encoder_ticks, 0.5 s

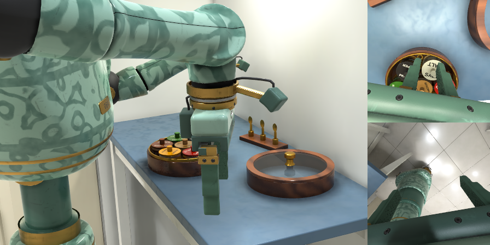R joints 80 59 -97 114 -130 93 -151, 386 -277 224, 0 0 -100, 0 -100 0, 110. L joints 0 6 28 111 61 -139 41, 313 417 109, 8 2 -100, 23 -97 0, 29. Torso joints 518. Base. Camera 478 -1023 550, -17 94 -29, 99 16 -5
2961,2724,945,3350,571,3101,331,110,2051,2122,2371,3312,2744,467,2514,29,518,0,0,2048

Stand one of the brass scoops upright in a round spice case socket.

2961,2724,945,3350,571,3101,331,110,2214,2195,2350,3087,2588,637,2612,29,518,0,0,2048
